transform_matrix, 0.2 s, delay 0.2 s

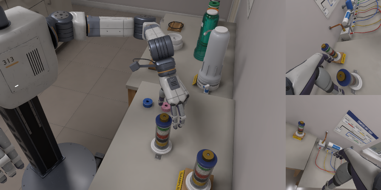R 472 -257 416, 0 0 -100, 100 0 0, 96, tips 15 -12 123, 21 106 124, 4 106 125, -13 107 122, -28 104 102. L 605 189 207, 0 0 -100, -88 47 0, 96, tips 15 9 124, 24 -103 125, 6 -105 126, -10 -40 66, -22 -39 59. Base. Camera 843 -304 800, -42 60 -68, 81 58 1
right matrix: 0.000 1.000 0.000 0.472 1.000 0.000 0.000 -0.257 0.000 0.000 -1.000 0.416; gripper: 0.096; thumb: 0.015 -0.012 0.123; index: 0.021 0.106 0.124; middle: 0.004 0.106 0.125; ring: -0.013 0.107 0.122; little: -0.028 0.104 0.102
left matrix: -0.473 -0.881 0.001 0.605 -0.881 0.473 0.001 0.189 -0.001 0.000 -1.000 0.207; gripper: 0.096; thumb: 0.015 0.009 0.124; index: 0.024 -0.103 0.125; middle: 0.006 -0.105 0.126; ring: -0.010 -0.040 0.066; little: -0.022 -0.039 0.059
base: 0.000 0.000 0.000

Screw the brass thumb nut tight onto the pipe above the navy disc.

right matrix: 0.000 1.000 0.001 0.472 1.000 0.000 0.001 -0.257 0.001 0.001 -1.000 0.416
left matrix: -0.147 -0.989 0.000 0.588 -0.989 0.147 0.001 0.187 -0.001 0.000 -1.000 0.186; gripper: 0.057; thumb: 0.015 -0.014 0.125; index: 0.024 -0.082 0.126; middle: 0.006 -0.084 0.125; little: -0.021 -0.039 0.059
